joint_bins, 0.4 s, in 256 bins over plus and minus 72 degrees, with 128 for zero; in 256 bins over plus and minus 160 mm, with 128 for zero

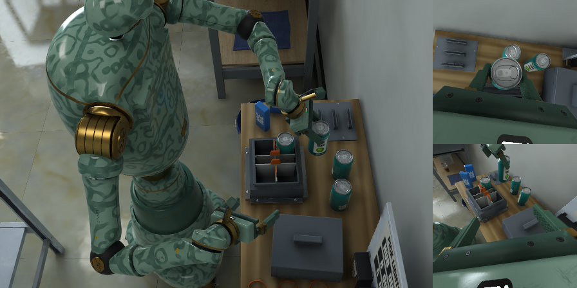R joints -2 38 17 120 -118 92 -92, 397 -269 272, 42 76 -50, 91 -33 26, 110. L joints 67 16 -80 92 62 -100 106, 551 37 209, 58 1 -81, 2 -100 0, 57. Torso joints 444. Base. Camera 500 -828 1397, -17 55 -82, 98 16 -10

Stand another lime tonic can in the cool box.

128 128 128 128 128 128 128 255 127 111 128 137 144 88 169 110 128 128 128 128
